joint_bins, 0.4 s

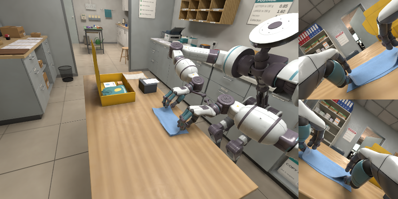R joints -50 133 69 131 5 -79 103, 741 -88 38, 59 3 -81, 81 3 59, 16, tips 22 40 153, 30 76 155, 6 76 154. L joints 101 49 -79 129 2 -78 82, 763 102 38, 59 -1 -81, -81 2 -59, 10, tips 21 -43 153, 29 -73 154, 6 -73 154. Torso joints 295. Base. Camera 1178 534 525, -37 -77 -52, -92 39 7

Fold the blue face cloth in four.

129 126 127 136 131 122 127 50 128 126 128 128 130 128 128 131 128 126 131 129 139 131 120 127 38 128 131 128 128 125 128 128 125 128 127 128 128 128
